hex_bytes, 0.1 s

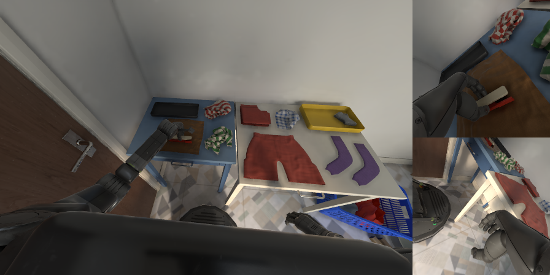R 388 729 15, 4 100 -7, -50 8 86, 50, tips 15 14 124, 21 79 125, 4 79 125, -13 79 122, -27 82 110. L -153 671 483, 0 100 0, -3 0 -100, 21, tips 14 -25 125, 24 -61 126, 7 -62 126, -10 -43 55, -22 -42 51. Base. Head 5 55. Camera 1477, 0 82 58, 100 0 0

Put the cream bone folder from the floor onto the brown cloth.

8008008008008008007A8800800800800800800800800800800800800800800800800800800800800800BC1801810800800800800800800800800800800800800800800800800800800
